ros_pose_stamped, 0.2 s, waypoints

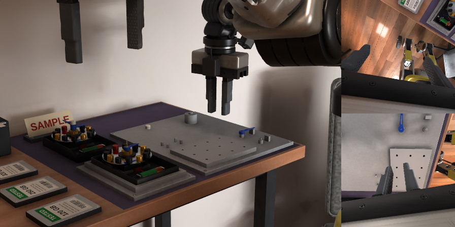R 382 -174 938, 0 0 -100, -100 1 0, 23. L 299 271 1142, 0 0 -100, 0 -100 0, 110. Base. Camera -190 824 1266, 55 -79 -28, -82 -57 -1
right_pose: {position: {x: 0.3822, y: -0.1743, z: 0.9380}, orientation: {x: -0.705, y: 0.709, z: 0.000, w: 0.001}}
right_gripper: {position: 0.0228}
left_pose: {position: {x: 0.2985, y: 0.2713, z: 1.1420}, orientation: {x: 1.000, y: -0.001, z: 0.000, w: 0.001}}
left_gripper: {position: 0.1100}
base: {forward: 0.0000, left: 0.0000, turn_left: 0.000}

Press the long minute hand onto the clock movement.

right_pose: {position: {x: 0.3671, y: -0.2178, z: 0.9212}, orientation: {x: -0.697, y: 0.717, z: 0.000, w: 0.000}}
left_pose: {position: {x: 0.2984, y: 0.2712, z: 1.1420}, orientation: {x: 1.000, y: -0.001, z: 0.000, w: 0.001}}
base: {forward: -0.0001, left: 0.0001, turn_left: 0.000}
